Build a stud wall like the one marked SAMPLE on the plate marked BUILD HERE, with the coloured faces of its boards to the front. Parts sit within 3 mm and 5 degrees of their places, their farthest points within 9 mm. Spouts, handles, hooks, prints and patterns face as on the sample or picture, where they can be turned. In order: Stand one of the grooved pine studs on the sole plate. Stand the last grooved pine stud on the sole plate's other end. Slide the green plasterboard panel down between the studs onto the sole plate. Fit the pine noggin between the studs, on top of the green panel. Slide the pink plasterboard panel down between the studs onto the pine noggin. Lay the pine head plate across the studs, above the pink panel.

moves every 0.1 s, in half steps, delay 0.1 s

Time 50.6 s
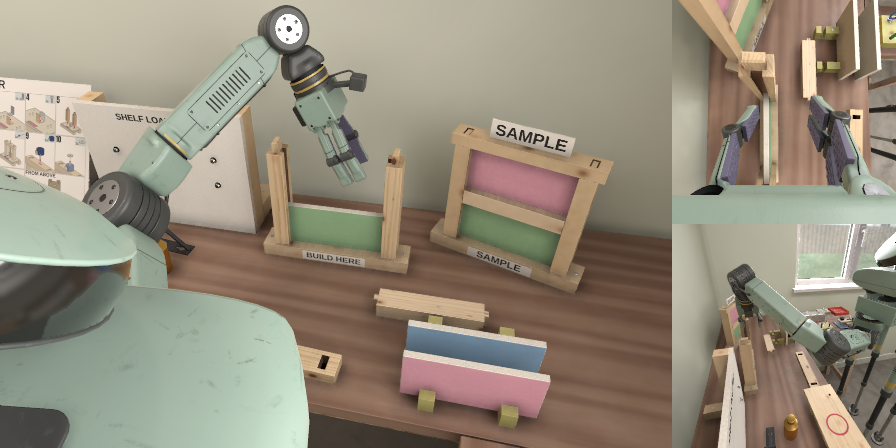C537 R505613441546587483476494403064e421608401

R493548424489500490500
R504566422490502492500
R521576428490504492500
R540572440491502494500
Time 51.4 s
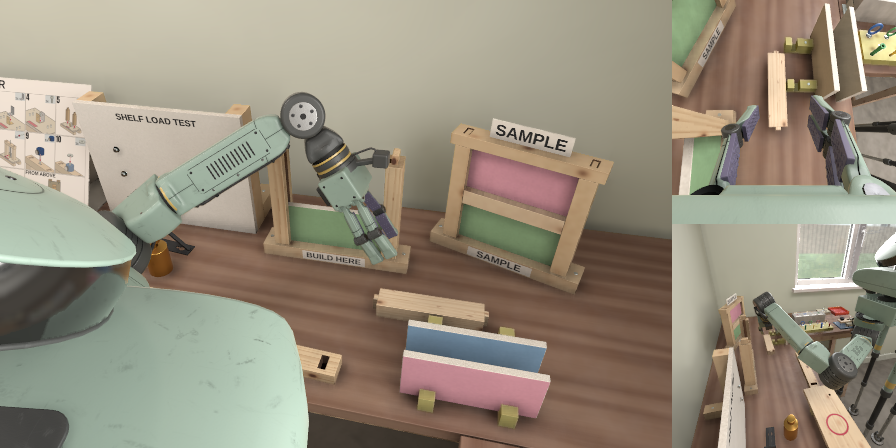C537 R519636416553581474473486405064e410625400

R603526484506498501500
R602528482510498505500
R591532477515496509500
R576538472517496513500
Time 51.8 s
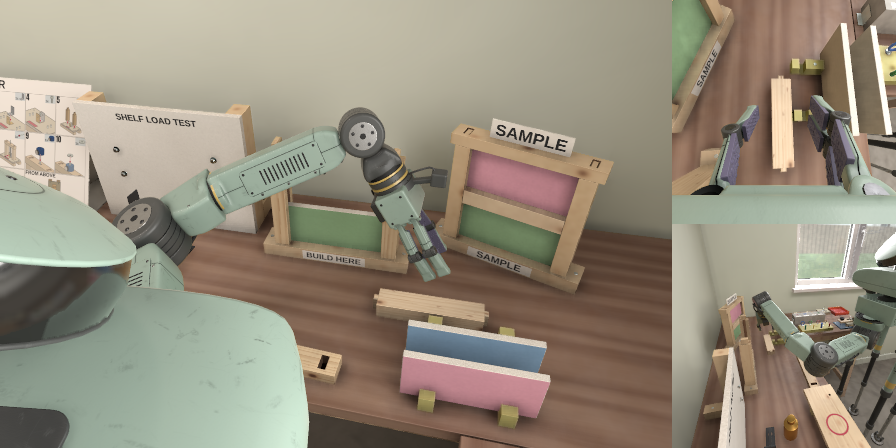C537 R541642412550583478474490404064e425623405

R551540476517496513500
R528538485515496509500
R512534493510498505500
R503528498507500503500
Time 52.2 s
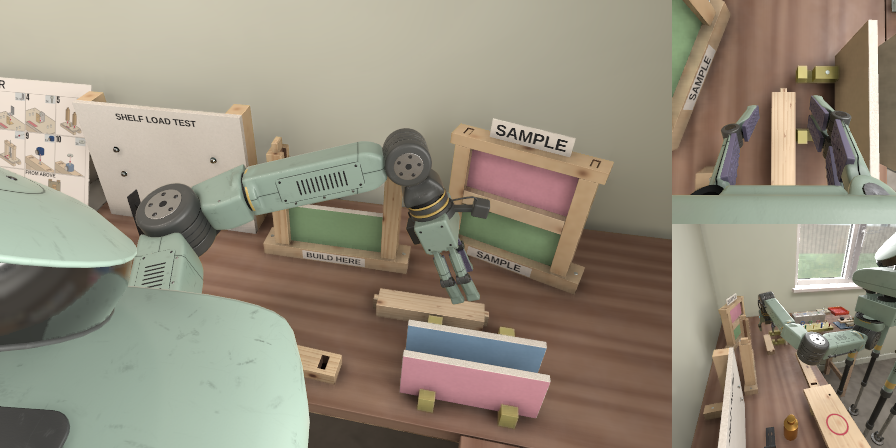C537 R550650408544589489477499403064e436617407

R500516500
hold
hold
hold
R503508501
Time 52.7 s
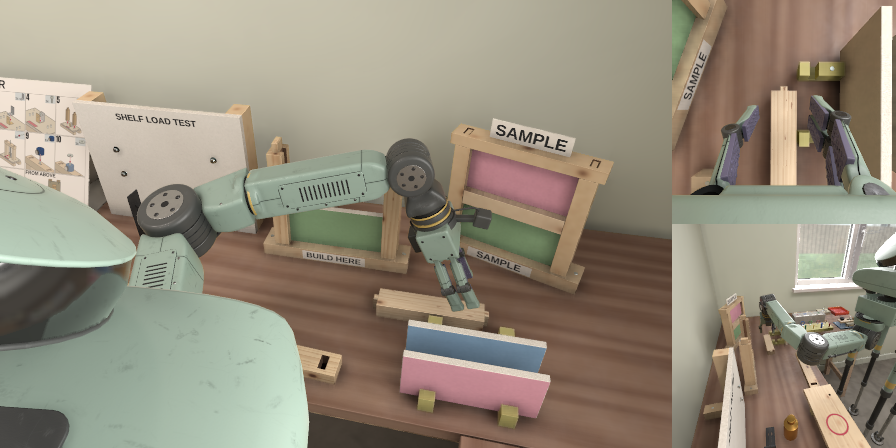C537 R551653408543590490477500403064e436617407

R503518501
R504534500
R505544497
R505546497
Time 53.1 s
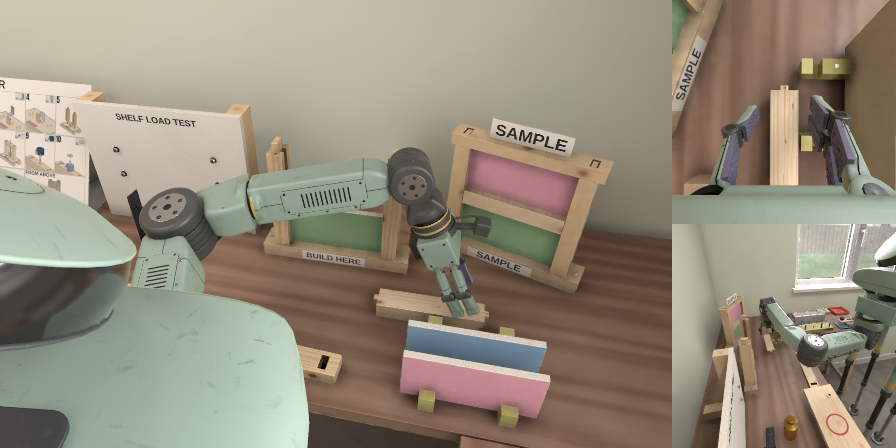C537 R551658408543590490477500403064e436619407

R504544500500500500491
R500536500
R500526500
hold
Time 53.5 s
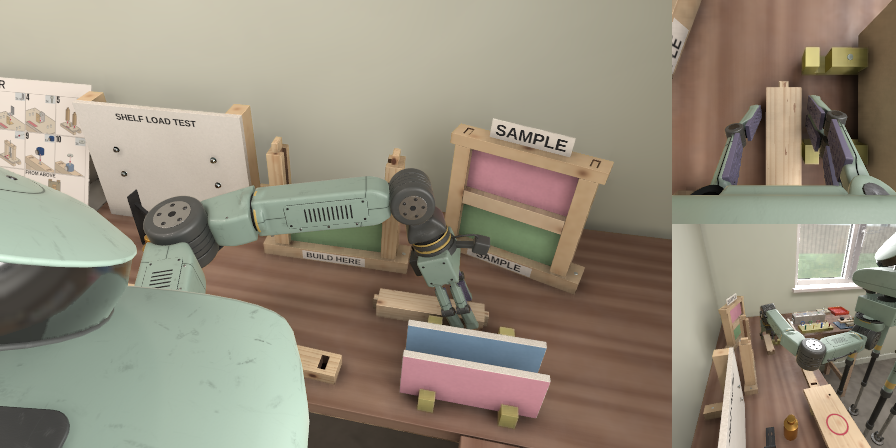C537 R552667407543590490477500403055e436624408

R500504500
R500500500500500500460
R500500500500500500460
R500500500500500500460
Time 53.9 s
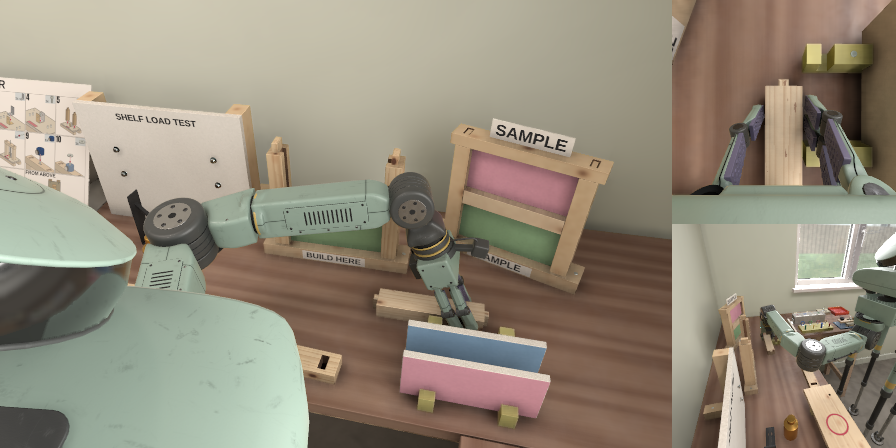C537 R552668407543590490477500403048e436624408

R500500500500500500460
R500500500500500500490
R500500500500500500490
R500500500500500500490
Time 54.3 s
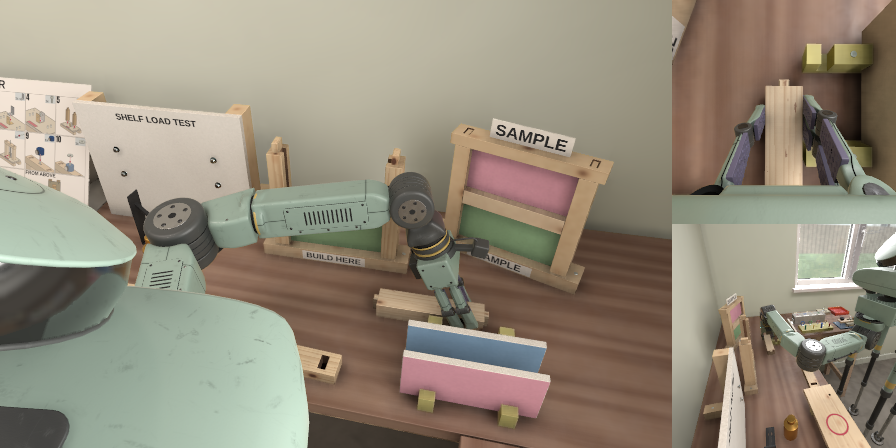C537 R552668407543590490477500403043e436624408

hold
hold
hold
R500488500
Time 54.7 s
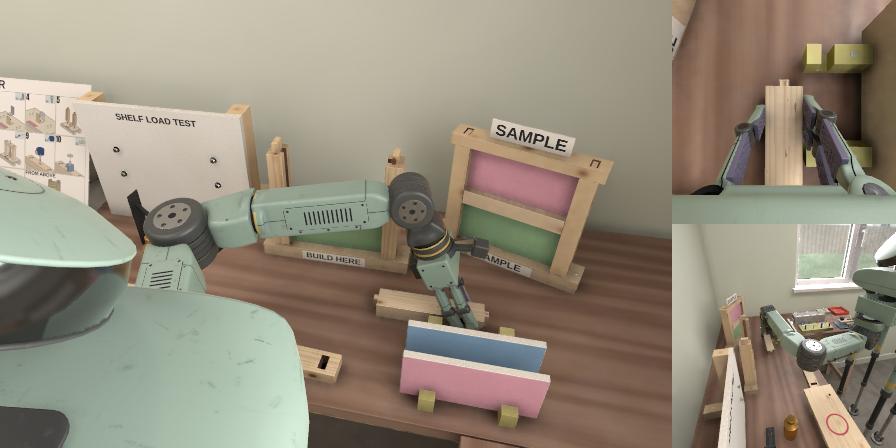C537 R552668407543590490477500403043e436624408

R499472503502500499500
R494450509510498496500
R486434516516496495500
R474420523519494493500
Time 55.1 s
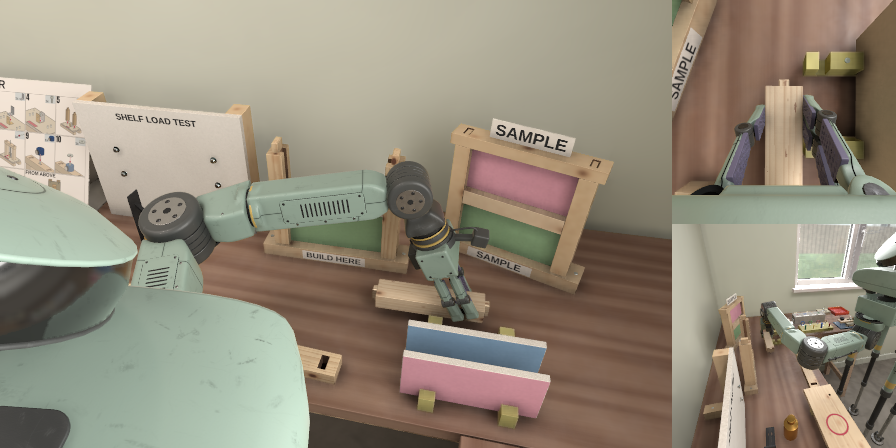C537 R551660408545589495478505403043e435621407

R465414531521494492500
R457410533521496492500
R454412536521496492500
R451412535518496491500
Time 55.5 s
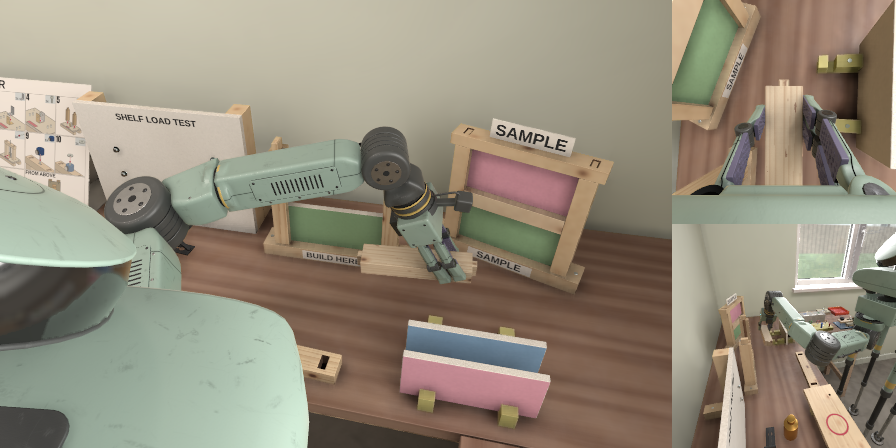C537 R543642415550586509482521404043e427612404

R453414531515496493500
R454410528515496493500
R455408526513496494500
R454408521510498496500
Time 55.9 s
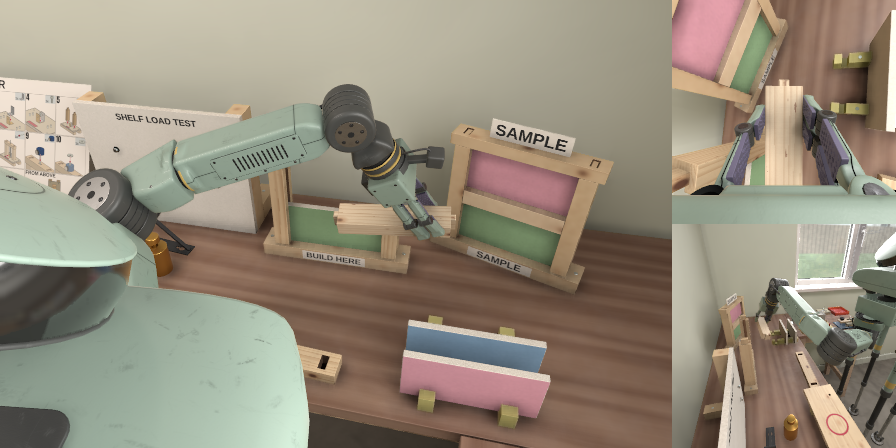C537 R535626421554582520486531406043e417605399

R456410520504498500500e486474485
R456414527498500501500
R453422538493502504500
R453442557485504507500
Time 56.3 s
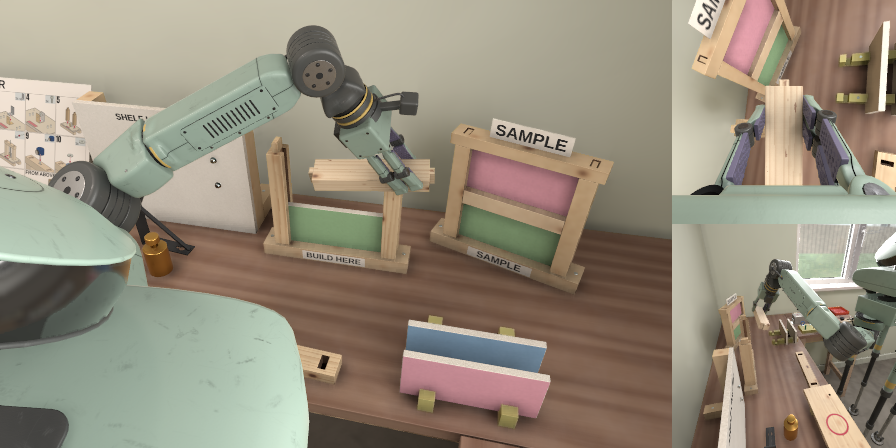C537 R524605427554581522488534407043e413600396

R454458573479504511500
R457482583474506511500
R462496582472506512500
R468506567474506511500
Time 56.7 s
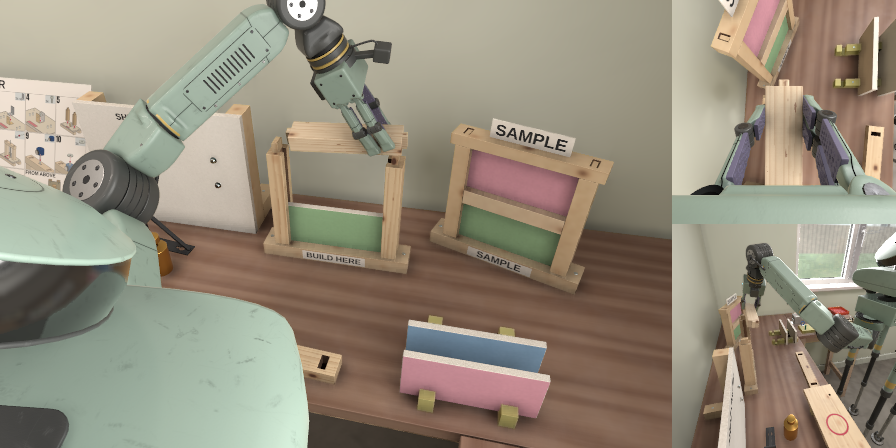C537 R514597442549587506482517403043e420596397

R480512543479504511500
R492518521486502508500
R496518509491502505500
R499512503
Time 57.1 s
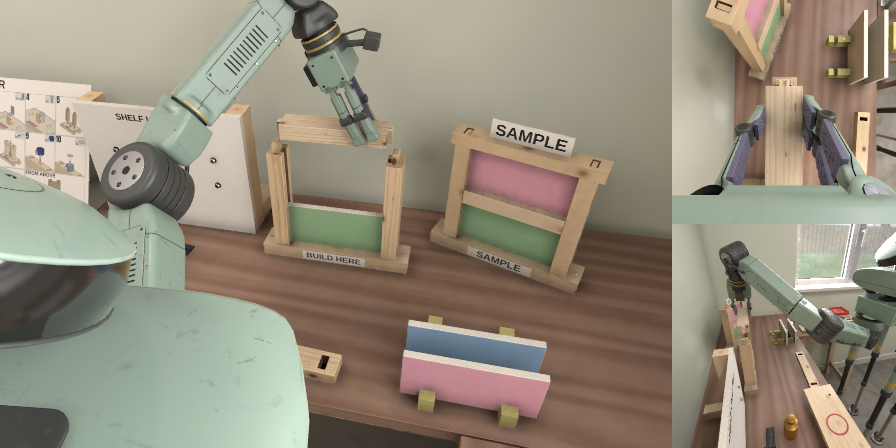C537 R510600450544589491478502403043e433595399

hold
hold
hold
R500504500499500503500
R500508500
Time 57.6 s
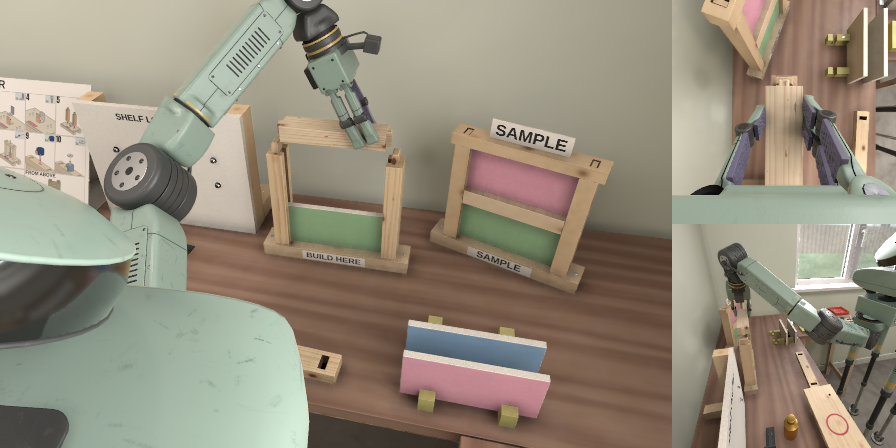C537 R510601450543590491477501403043e433596400

R502510499
R502510499
R500510500
R500512500
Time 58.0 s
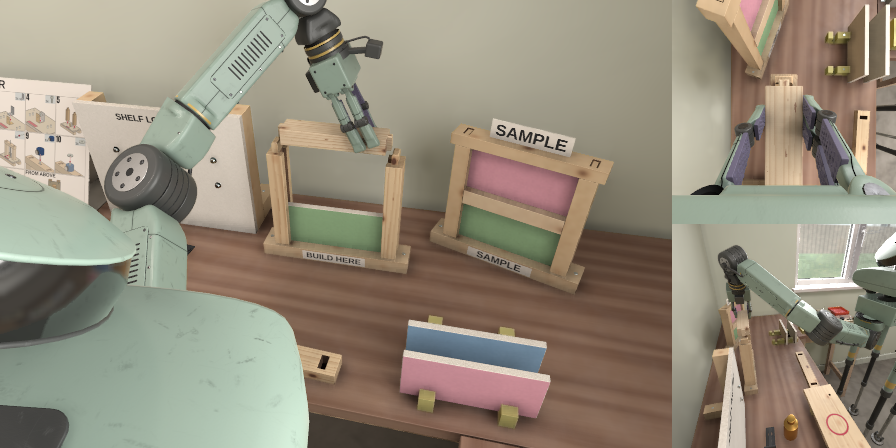C537 R510603450542590490477500403043e433596400

R500512500
R500510500
R500510500
R500512500
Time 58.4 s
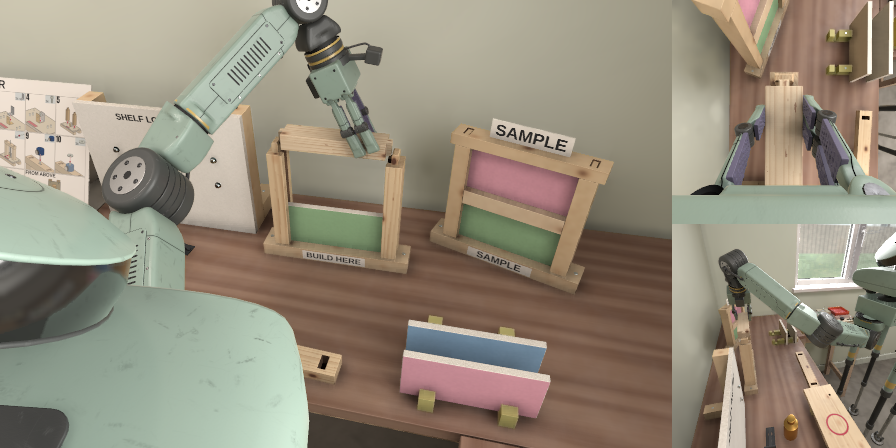C537 R510605450542590490477500403043e432598400

R500512500
R500510500
R500510500
R500510500
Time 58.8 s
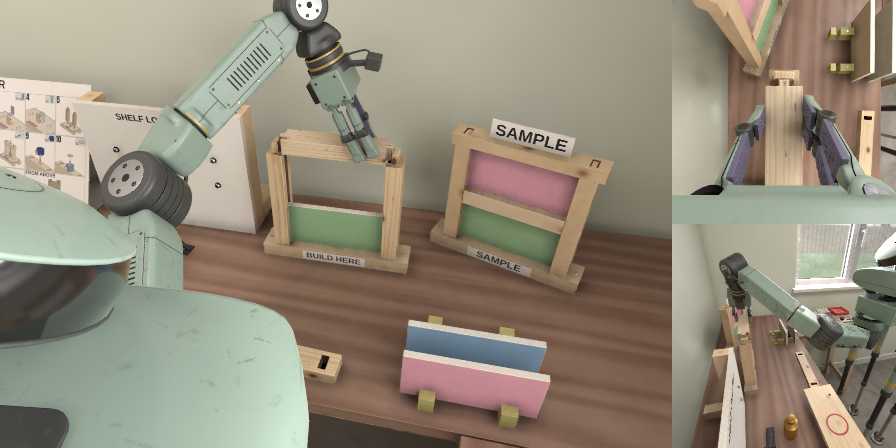C537 R510607450542590490477500403043e430599401

R500510500
R500506500
hold
R500500500
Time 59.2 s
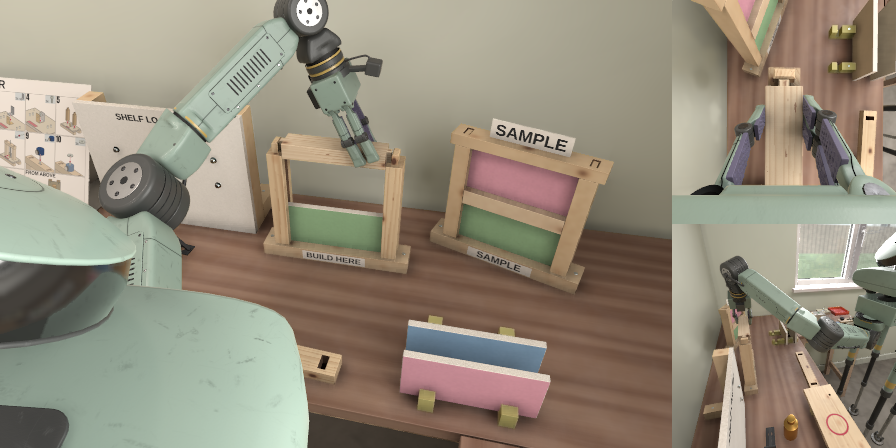C537 R510610450542590490477500403043e429601401

hold
R500502500
R500510500
R498522501
R498540501
R500556500
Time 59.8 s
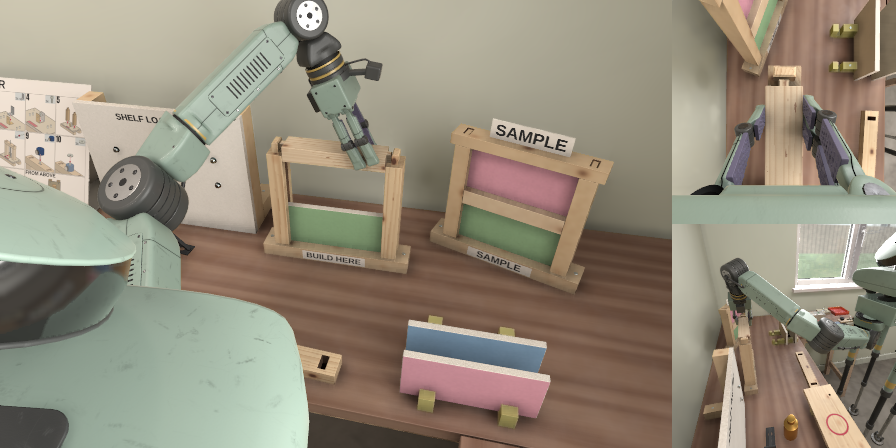C537 R510612450542590490478500403043e428602401

R500566500
R498568501
R498568501
R500562500
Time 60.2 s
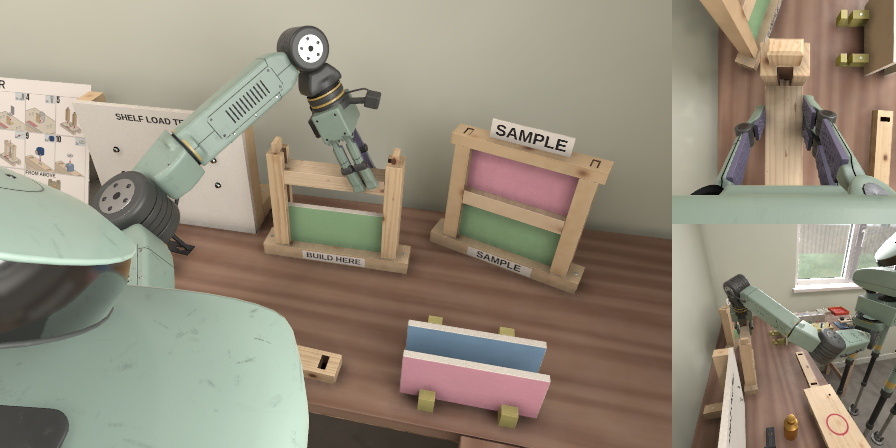C537 R510625450542590490477500403043e423610403

R500548500
R500534500
R500522500
R500518500
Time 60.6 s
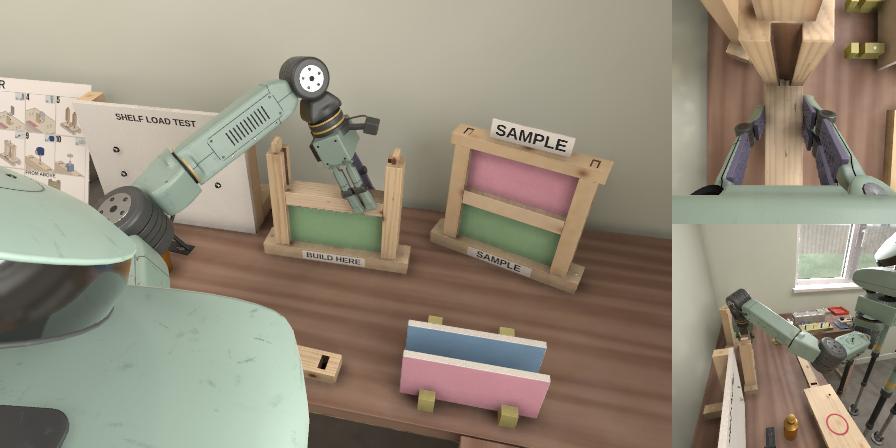C537 R510636450542590490477500403043e420616403

R500512500
hold
hold
R500504500499498503521
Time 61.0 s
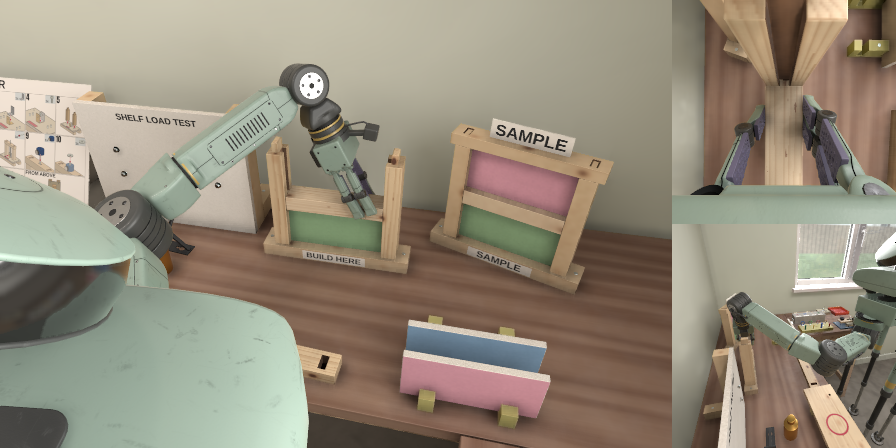C537 R510638450543590490477500403043e419617403

hold
R500502500
hold
hold
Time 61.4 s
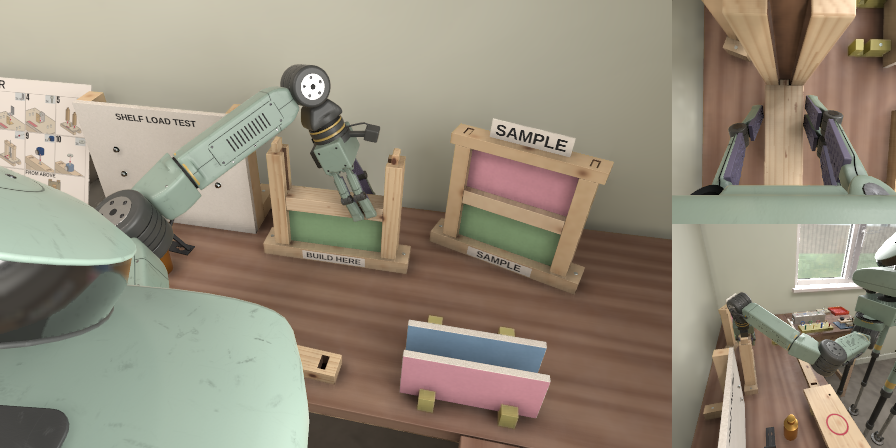C537 R510639450542590490478500402057e420617403

hold
hold
hold
R499486498502500499500
R498472497502500496500
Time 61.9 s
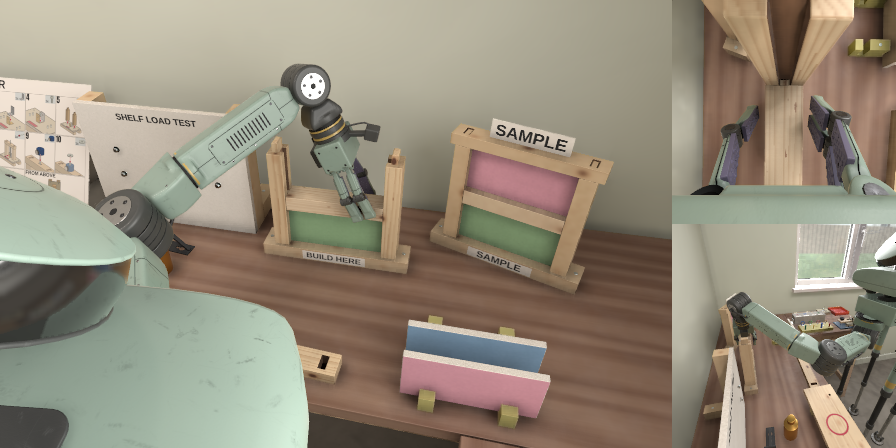C537 R510638450542590491478500402064e420617403

R493458485507498493500
R487454468514498489470
R478458441519496486500
R471468419518494484500
